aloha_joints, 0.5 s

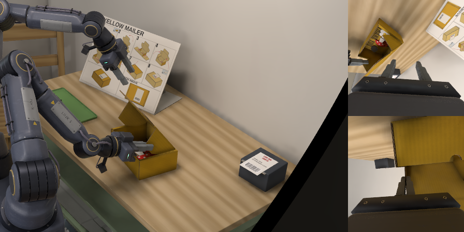R joints -75 74 -62 135 22 -46 39, 498 -128 119, 95 -14 -27, 15 99 2, 2. L joints 19 32 57 88 -52 59 -13, 561 92 267, 47 -23 -85, 78 55 28, 55. Torso joints 463. Base. Camera -441 -1342 1161, 56 65 -51, 78 -62 7
[0.332, 0.551, 0.997, 1.532, -0.916, 1.034, -0.224, 0.50, -1.310, 1.295, -1.087, 2.359, 0.390, -0.799, 0.688, 0.02, 0.463, 0.000, 0.000, 0.000]

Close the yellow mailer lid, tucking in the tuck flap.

[0.040, 0.741, 0.954, 1.258, -0.961, 1.357, -0.489, 0.50, -1.308, 1.286, -1.088, 2.357, 0.379, -0.792, 0.687, 0.00, 0.462, 0.000, 0.000, 0.000]
